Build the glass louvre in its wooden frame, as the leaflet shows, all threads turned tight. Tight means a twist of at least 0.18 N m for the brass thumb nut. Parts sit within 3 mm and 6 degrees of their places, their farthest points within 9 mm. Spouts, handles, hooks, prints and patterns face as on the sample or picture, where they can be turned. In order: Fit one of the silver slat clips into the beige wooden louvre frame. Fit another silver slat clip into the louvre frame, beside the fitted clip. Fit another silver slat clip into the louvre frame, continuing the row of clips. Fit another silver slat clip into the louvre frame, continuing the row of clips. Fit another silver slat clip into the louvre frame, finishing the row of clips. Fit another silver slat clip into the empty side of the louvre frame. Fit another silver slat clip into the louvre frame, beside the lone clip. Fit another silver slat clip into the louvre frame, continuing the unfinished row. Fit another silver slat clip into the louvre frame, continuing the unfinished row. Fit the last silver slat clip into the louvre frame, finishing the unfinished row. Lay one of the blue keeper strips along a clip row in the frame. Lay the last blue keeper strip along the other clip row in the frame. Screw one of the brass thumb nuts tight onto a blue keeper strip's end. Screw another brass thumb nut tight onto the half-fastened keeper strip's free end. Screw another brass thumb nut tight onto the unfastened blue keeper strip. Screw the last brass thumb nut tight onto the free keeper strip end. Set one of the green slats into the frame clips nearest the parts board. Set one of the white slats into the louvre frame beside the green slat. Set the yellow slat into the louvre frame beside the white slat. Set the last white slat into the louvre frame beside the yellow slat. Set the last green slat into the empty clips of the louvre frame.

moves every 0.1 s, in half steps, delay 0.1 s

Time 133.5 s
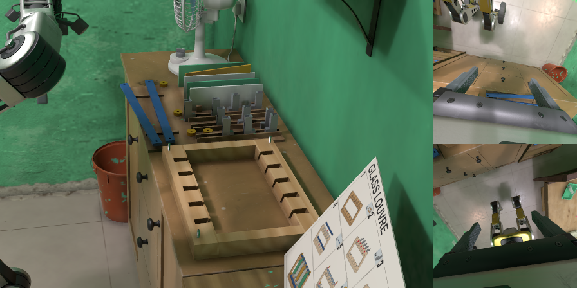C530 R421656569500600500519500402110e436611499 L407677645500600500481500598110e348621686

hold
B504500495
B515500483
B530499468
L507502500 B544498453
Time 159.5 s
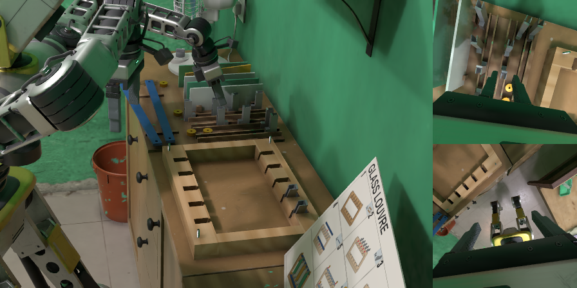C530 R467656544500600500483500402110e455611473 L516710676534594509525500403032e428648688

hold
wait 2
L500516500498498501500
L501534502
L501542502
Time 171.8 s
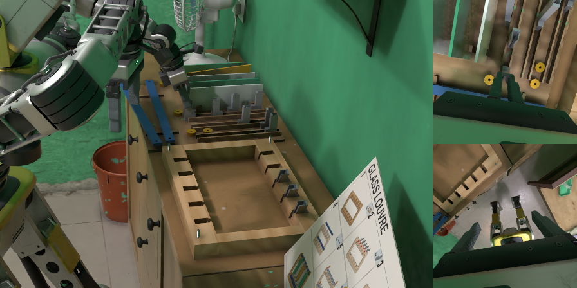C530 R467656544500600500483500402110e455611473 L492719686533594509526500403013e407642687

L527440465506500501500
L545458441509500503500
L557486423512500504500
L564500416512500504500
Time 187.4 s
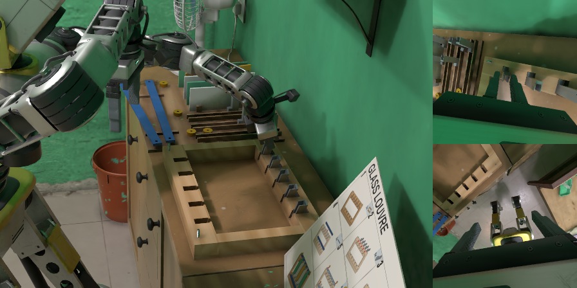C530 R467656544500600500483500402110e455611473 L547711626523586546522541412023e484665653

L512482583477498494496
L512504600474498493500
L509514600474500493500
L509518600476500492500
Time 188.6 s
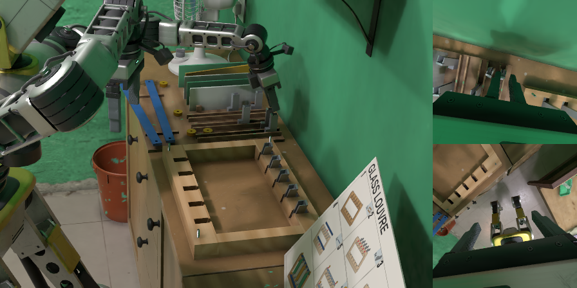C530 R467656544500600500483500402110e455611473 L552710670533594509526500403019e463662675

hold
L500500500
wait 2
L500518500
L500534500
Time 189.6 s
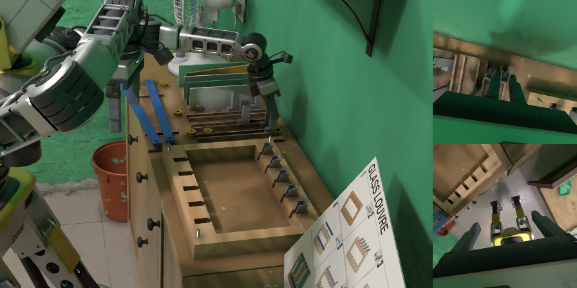C530 R467656544500600500483500402110e455611473 L553718671533594509526500403019e463664675

hold
hold
L499500498500500500481
hold
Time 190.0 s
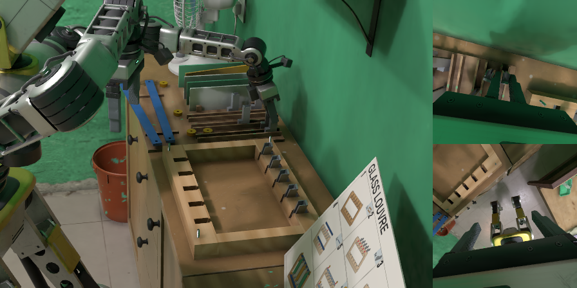C530 R467656544500600500483500402110e455611473 L553720671533594509526500403019e463664675

hold
hold
L501498502
L500482500
L499462496
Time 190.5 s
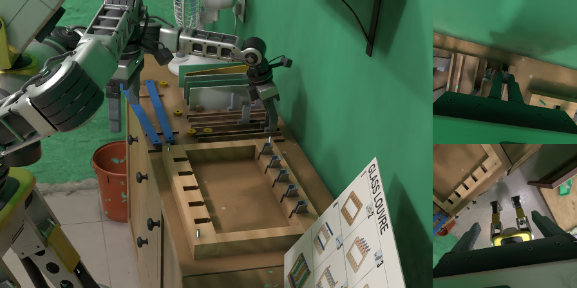C530 R467656544500600500483500402110e455611473 L553719671533594509526500403013e463664675

L492436481503500501500
L486422461504500502500
L478442431507500503500
L468476406509500503500
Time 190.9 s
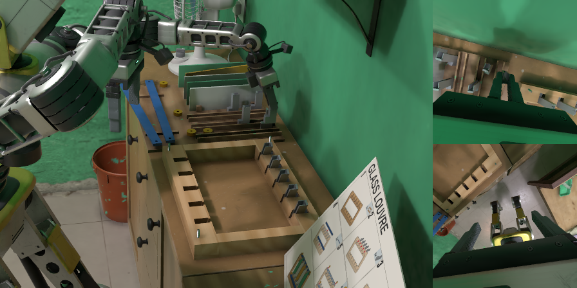C530 R467656544500600500483500402110e455611473 L551706665533594511526502403013e462661675

L464498392511500502500e513498491
L464504392511500502500
L462504393509502503500
L462504393509502503500
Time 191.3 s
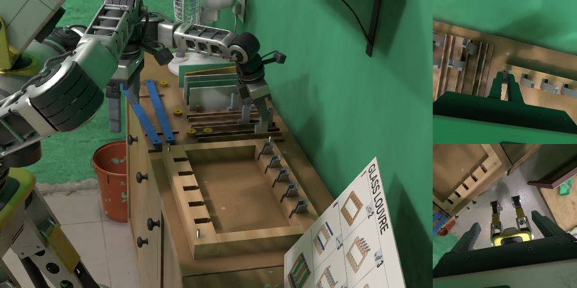C530 R467656544500600500483500402110e455611473 L543705643531593518526510404013e465661673

L464504392509500503500
L464506392511500505500
L464506392511500505500
L462504393511500502500e554506433
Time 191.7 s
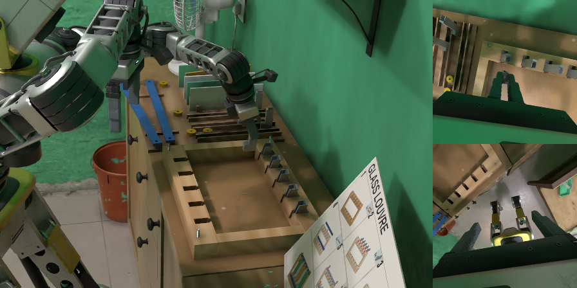C530 R467656544500600500483500402110e455611473 L535706620529592525525518405013e474664665

L461504391509500503500e555488424
L464504392509500503500e555470417
L464504392509500503500e553458410
L462504393509502503500e545454405
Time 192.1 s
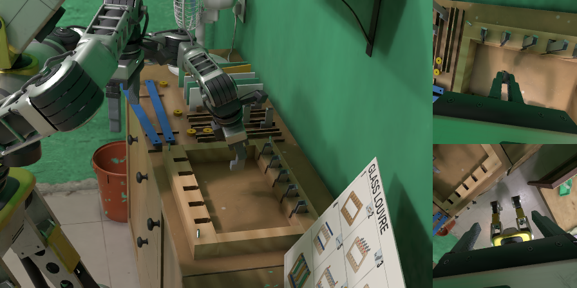C530 R467656544500600500483500402110e455611473 L527707597527591532525526407013e486662649

L462502393509500503500e539450392
Re501500502 L464504392509500503500e529448382
L464504392511500502500e518450375
L462502393509502503500e504448370
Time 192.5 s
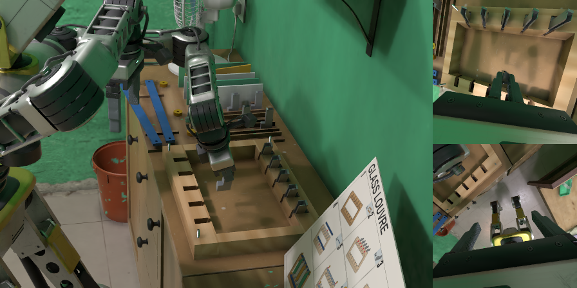C530 R467656544500600500483500402110e455611473 L519708574525588539524534409013e495651626

L463502395509502503500e491452371
L467504400509500503500e479462375
L472506422507500503500e479486404
L481508450e485502438
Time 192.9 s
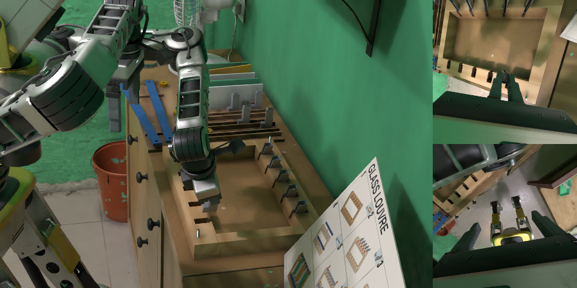C530 R467656543500600500483500402110e455611473 L512709552523586546523541412013e493642599

L490510478502500499500e493506478
L497508495
L498506501
hold
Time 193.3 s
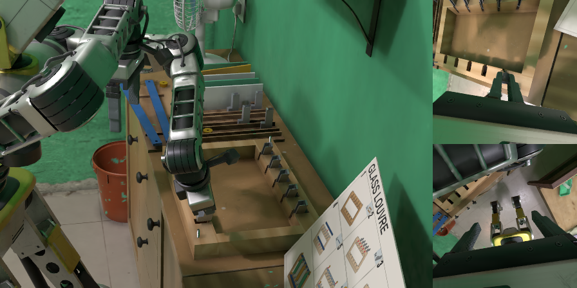C530 R467656544500600500483500402110e455611473 L510710548524585547523542412013e491642591

hold
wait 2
L498500501498502501500
L497504502
L498506504498502501500
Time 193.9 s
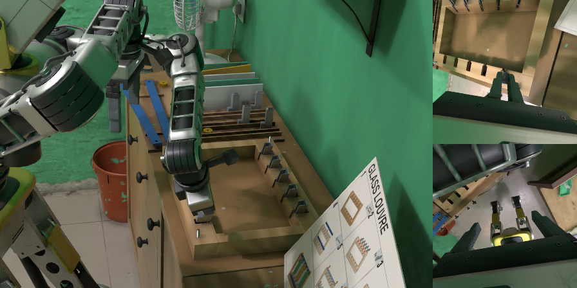C530 R467656544500600500483500402110e455611473 L509711548524585546522542412013e491642591

L499510506
L499510506
L498510504
L498510504
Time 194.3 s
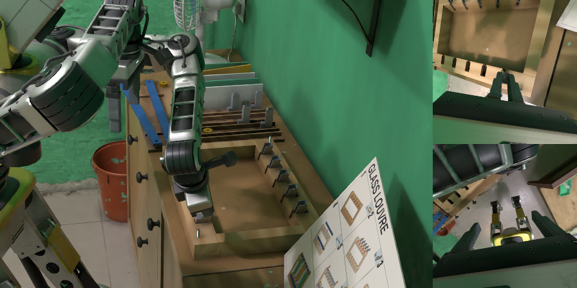C530 R467656544500600500483500402110e455611473 L509713549524586546521541412013e492643592

L499510506
L499510506
L498510504
L498512504
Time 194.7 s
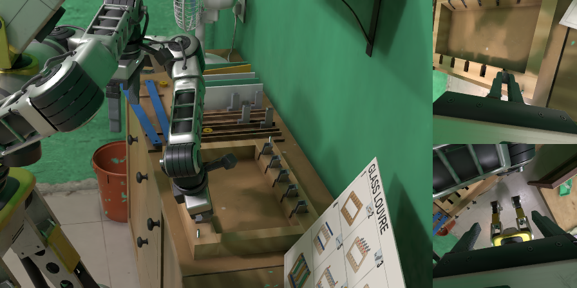C530 R467656544500600500483500402110e455611473 L509715550524586546521542412013e492644593

L499512506
L499510506
L501510504
L501510504
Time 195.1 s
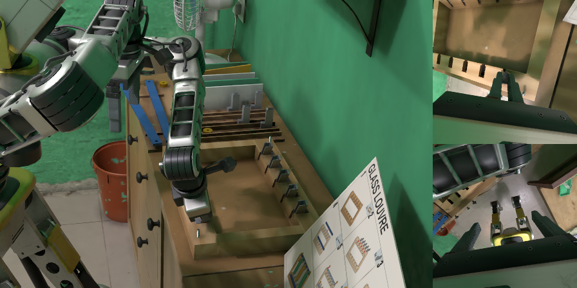C530 R467656544500600500483500402110e455611473 L508717551524586546521542412013e492645593

L501510504
L498508504
hold
hold
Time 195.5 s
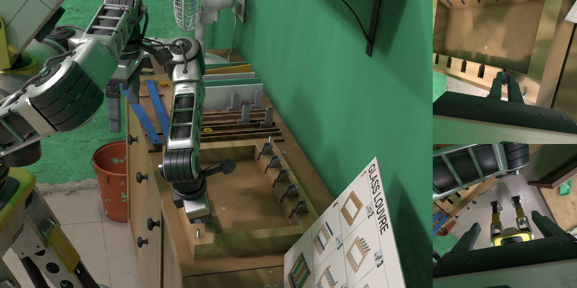C530 R467656543500600500483500402110e455611473 L508719552524586546521541412013e492646594

L500500500
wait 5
L500500500500500500510
hold
hold
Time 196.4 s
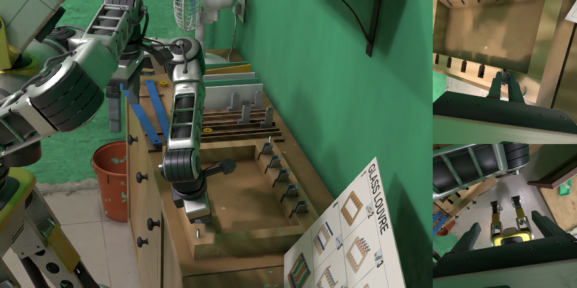C530 R467656544500600500483500402110e455611473 L508719552524586546521541412023e492646594

hold
L500496500
L501484494
L505466489
L512440492497500499500
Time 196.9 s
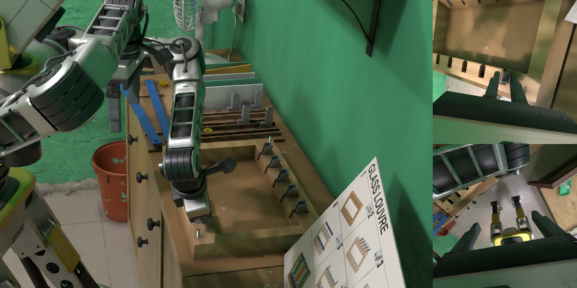C530 R467656544500600500483500402110e455611473 L508717551524586546521542412023e492645594

L518430512
L522452555494502499500
L524484590493502500496
L523500607492502498500
